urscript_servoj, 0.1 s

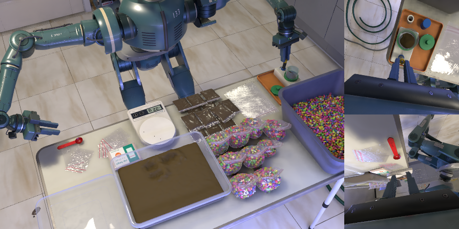R joints 7 100 -38 69 157 -96 54, 298 -521 108, 2 80 -59, -100 3 0, 27. L joints 93 112 -92 119 -94 77 -167, 303 511 102, 25 3 -97, 10 -99 0, 13. Torso joints 209. Base. Camera 1314 -442 1233, -61 24 -76, 39 92 -2
servoj([0.1295, 1.7447, -0.6626, 1.2109, 2.7458, -1.6696, 0.9445]) # right
rq_move(193) # right
servoj([1.6161, 1.9598, -1.6035, 2.0842, -1.6397, 1.3420, -2.9096]) # left
rq_move(225) # left
set_torso([0.209])
set_base([0.000, 0.000, 0.0000])

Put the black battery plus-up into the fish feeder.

servoj([0.1289, 1.7434, -0.6623, 1.2102, 2.7449, -1.6692, 0.9441]) # right
servoj([1.6262, 1.9610, -1.6288, 2.0852, -1.6518, 1.3289, -2.9088]) # left
rq_move(236) # left
